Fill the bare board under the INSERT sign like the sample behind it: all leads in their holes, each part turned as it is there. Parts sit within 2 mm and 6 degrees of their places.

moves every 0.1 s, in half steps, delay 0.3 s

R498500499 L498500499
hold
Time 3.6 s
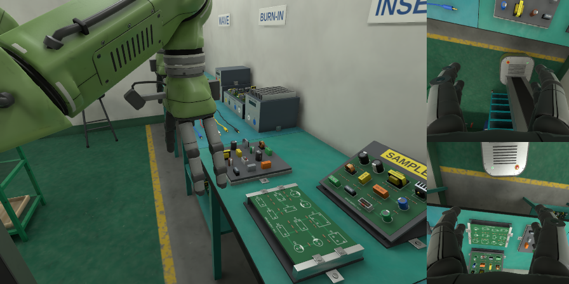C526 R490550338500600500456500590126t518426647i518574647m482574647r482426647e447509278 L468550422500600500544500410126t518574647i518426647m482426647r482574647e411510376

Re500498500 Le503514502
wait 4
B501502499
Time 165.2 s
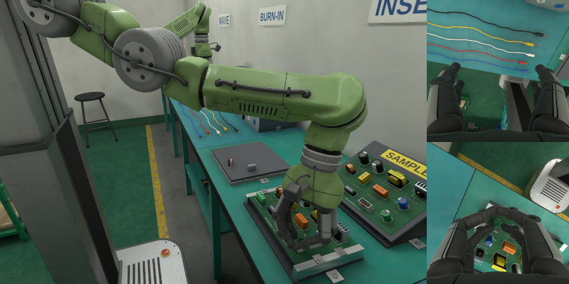C526 R537587326484597482427500568000t519491643i518504642m482512646r482486646e474509355 L488550518499600500546500411126t518574647i518426647m482426647r482574647e431510470

Rt500517492i500477487m500472485r500528485
Rt500519491i500474485m500467481r500533481
Rt500512494i500484491m500471484r500529484
Rt500504498i500493497m500480491r500520491
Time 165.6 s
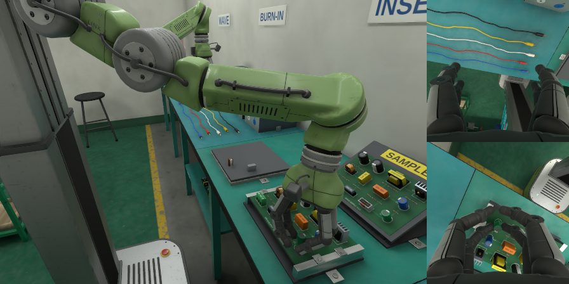C526 R537587326484597482427500568000t519491643i518505641m482513645r482486646e474509355 L488550518499600500546500411126t518574647i518426647m482426647r482574647e431510470

Rt500497500i500503501m500490496r500510496
Rt500492503i500510505m500498500r500502500
R497500501500498500500i500510504
R497502501t500499500i500502501m500492497r500508497
R499504502500498500500t500510495i500486493m500481491r500520491
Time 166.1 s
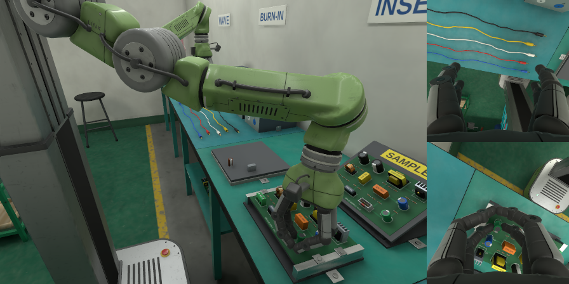C526 R537587326484597482427500568002t519489644i518506642m482513646r482485646e474509355 L488550518499600500546500411126t518574647i518426647m482426647r482574647e431510470

R500504500t500518491i500475486m500471484r500530484
R498506499t500516492i500478487m500470482r500531483
R498506499t500510495i500486492m500473485r500527486
R498506499t500503499i500495498m500482492r500517492
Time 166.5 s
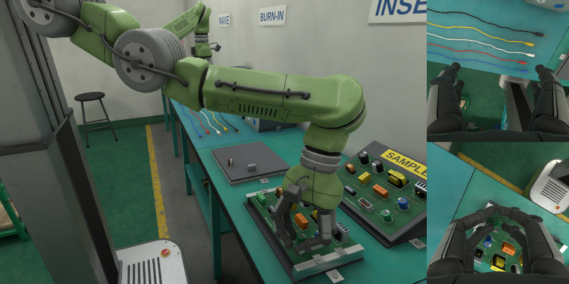C526 R537588326484597482426500567000t518492642i518503641m482512646r482487645e474510355 L488550518499600500546500411126t518574647i518426647m482426647r482574647e431510470

R498504499t500496502i500505502m500492497r500508497
Rt500492503i500510504m500498499r500502499
Rr500503499
Rt500503499i500496499m500487495r500513495
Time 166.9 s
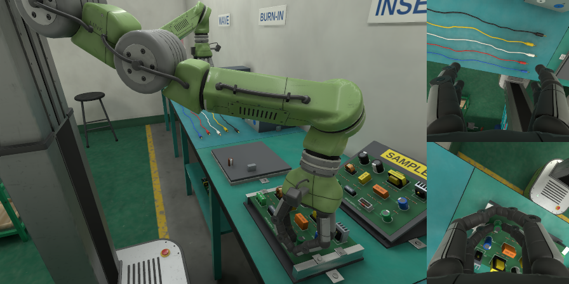C526 R537590326483597482426500567000t519491643i518504642m482513646r482486646e474510354 L488550518499600500546500411126t518574647i518426647m482426647r482574647e431510470

Rt500514493i500481490m500476488r500524488
Rt500522489i500471482m500466480r500534480
Rt500515492i500480487m500468481r500532481
Rt500508496i500489494m500476488r500524488
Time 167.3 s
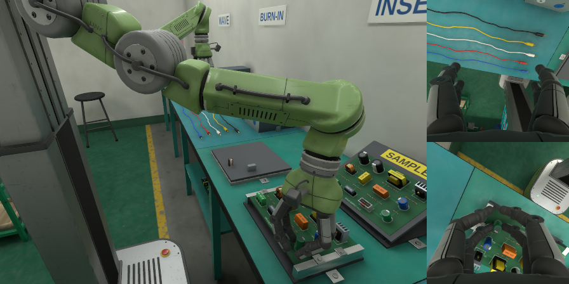C526 R537590326484597482426500567000t519491643i518504642m482513645r482486645e474510355 L488550518499600500546500411126t518574647i518426647m482426647r482574647e431510470

Rt500500499i500498500m500485494r500515494
Rt500499500i500501500m500487495r500513495
Rt500494502i500508503m500494498r500506498
Rt500489503i500515504m500503500r500498500
Rt500489504i500516505m500506501r500495501
Rm500506501r500495501
R497500501t500498501i500504502
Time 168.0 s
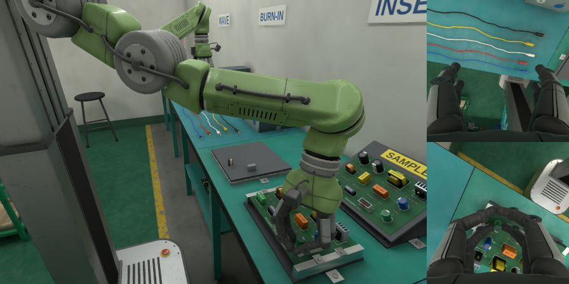C526 R537590326484597482426500567000t518490643i518506642m482513646r482486646e474510355 L488550518499600500546500411126t518574647i518426647m482426647r482574647e431510470

Ri500501500m500502500r500499500
Rt500501500
Ri500499500
Rt500501500
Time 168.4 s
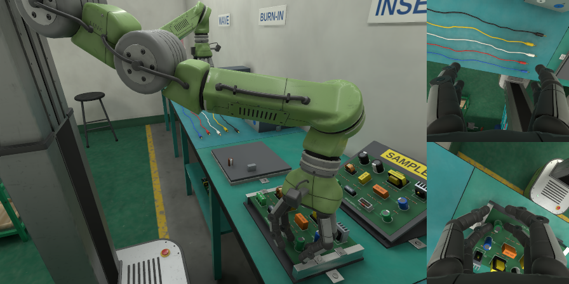C526 R537590326484597482426500567026t519479647i518521647m482519647r482481647e474510355 L488550518499600500546500411126t518574647i518426647m482426647r482574647e431510470

hold
R498496499t500501500i500499500
R498490499
R499478502
R498462503
R496454514e493480508
R496456537
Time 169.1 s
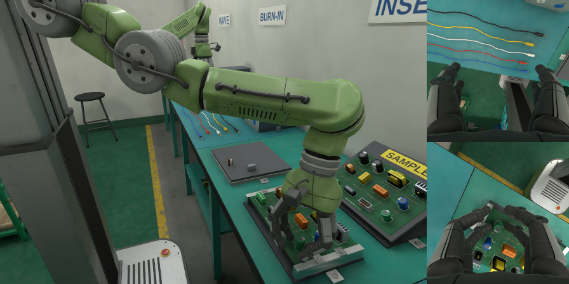C526 R537588326484597482426500567023t519481647i518519647m482520647r482481646e474509355 L488550518499600500546500411126t518574647i518426647m482426647r482574647e431510470

R496466565
R496476591
R496480607
R495482614
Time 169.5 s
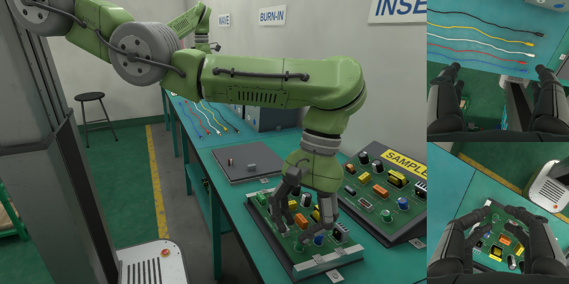C526 R537580330484597482426500567023t519481647i518519647m482520647r482481646e472507356 L488550518499600500546500411126t518574647i518426647m482426647r482574647e431510470

R496482615m500499500
R495482614
R496482612
R496482612
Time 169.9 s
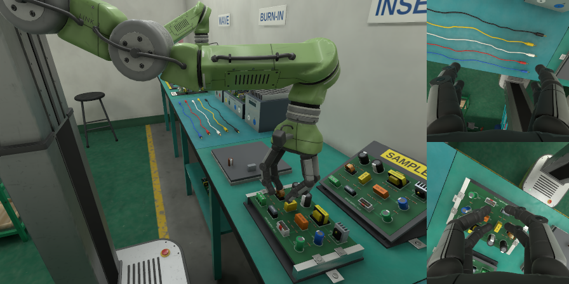C526 R536575355484597481426501567023t519481647i518519647m482520647r482481646e469506364 L488550518499600500546500411126t518574647i518426647m482426647r482574647e432510470

R497484610
R496484600e520486533
R496486577
R496492545
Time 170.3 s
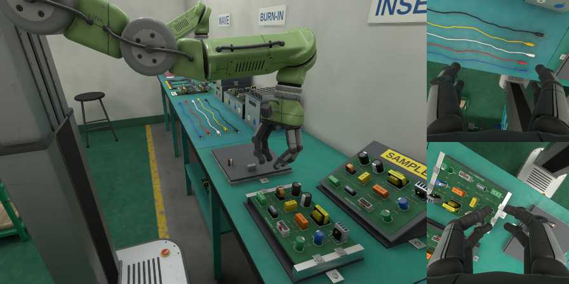C526 R535572377484597481426501567023t519481647i518519647m482519647r482481646e471505369 L488550518499600500546500411126t518574647i518426647m482426647r482574647e432510470

R498496520
hold
hold
hold
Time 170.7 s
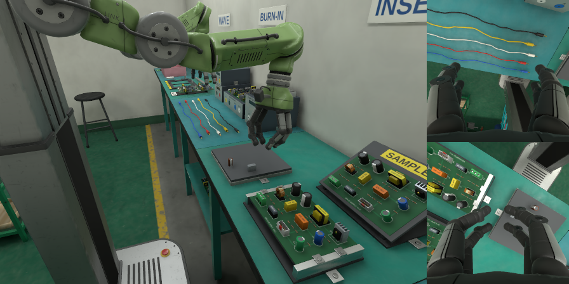C526 R535569394484597481426500567023t519481647i518519647m482519647r482481646e474503375 L488550518499600500546500411126t518574647i518426647m482426647r482574647e431510470

hold
hold
hold
hold
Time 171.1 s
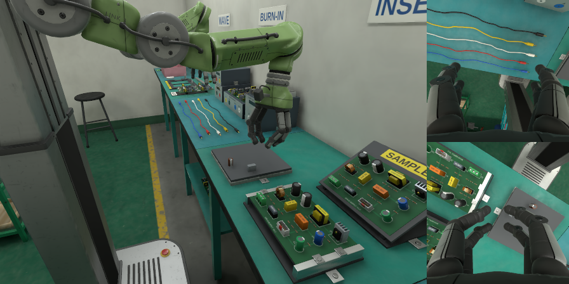C526 R535569394484597482426500567023t519481647i518519647m482519647r482481646e474503375 L487550518500600500546500411126t518574647i518426647m482426647r482574647e431510470

hold
hold
hold
hold
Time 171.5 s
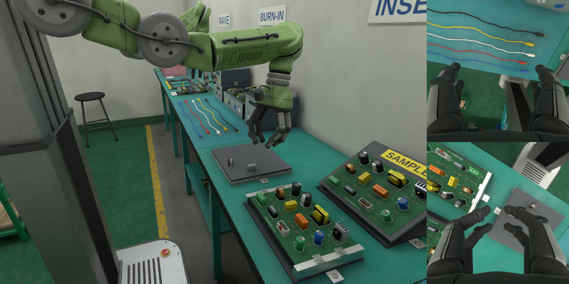C526 R535569394484597482426500567023t519481647i518519647m482519647r482481646e474503375 L488550518499600500546500411126t518574647i518426647m482426647r482574647e431510470

hold
hold
hold
hold
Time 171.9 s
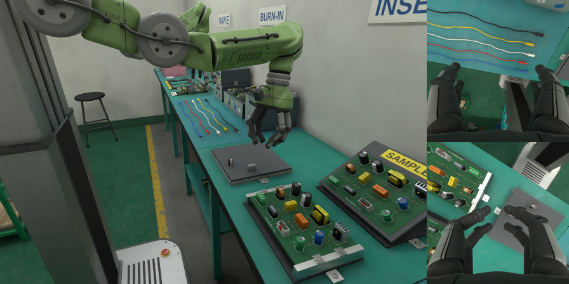C526 R535569394484597482426500567023t519481647i518519647m482519647r482481646e474503375 L487550518499600500546500411126t518574647i518426647m482426647r482574647e431510470

done
